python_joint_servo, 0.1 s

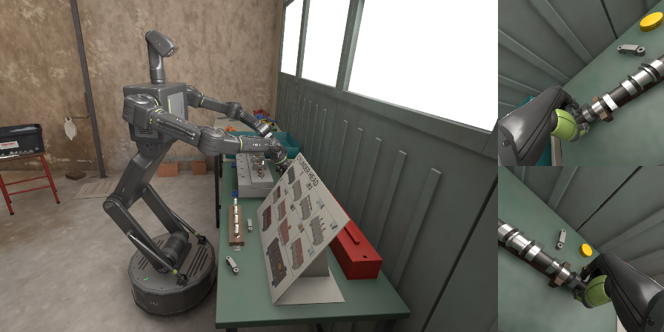R joints 74 10 -91 54 51 -50 43, 662 -36 851, 1 -7 -100, 97 24 0, 4, tips 15 32 124, 16 58 126, 6 44 73, -10 40 65, -21 39 58. L joints 67 38 -83 85 36 -68 70, 597 226 851, -1 6 -100, -97 -25 0, 4, tips 15 -32 124, 16 -60 126, 6 -43 74, -10 -40 66, -22 -39 59. Torso joints 444. Base. Camera 619 -1095 1403, -14 91 -40, 99 16 3
right.servo_j([1.289, 0.169, -1.582, 0.941, 0.885, -0.879, 0.748])
right.gripper.move(0.004)
right.move_thumb(0.015, 0.032, 0.124)
right.move_index(0.016, 0.058, 0.126)
right.move_middle(0.006, 0.044, 0.073)
right.move_ring(-0.010, 0.040, 0.065)
right.move_little(-0.021, 0.039, 0.058)
left.servo_j([1.163, 0.671, -1.448, 1.489, 0.625, -1.190, 1.228])
left.gripper.move(0.004)
left.move_thumb(0.015, -0.032, 0.124)
left.move_index(0.016, -0.060, 0.126)
left.move_middle(0.006, -0.043, 0.074)
left.move_ring(-0.010, -0.040, 0.066)
left.move_little(-0.022, -0.039, 0.059)
torso.move(0.444)
base.move(0.000, 0.000, 0.000)

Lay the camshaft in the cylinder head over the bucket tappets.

right.servo_j([1.292, 0.173, -1.581, 0.952, 0.883, -0.885, 0.753])
right.gripper.move(0.000)
right.move_thumb(0.017, 0.054, 0.116)
right.move_index(0.021, 0.031, 0.113)
right.move_middle(0.006, 0.044, 0.070)
right.move_ring(-0.010, 0.040, 0.062)
right.move_little(-0.021, 0.039, 0.056)
left.servo_j([1.165, 0.674, -1.447, 1.498, 0.624, -1.196, 1.231])
left.gripper.move(0.000)
left.move_thumb(0.018, -0.054, 0.115)
left.move_index(0.021, -0.034, 0.115)
left.move_middle(0.006, -0.043, 0.071)
left.move_ring(-0.010, -0.040, 0.063)
left.move_little(-0.020, -0.039, 0.057)
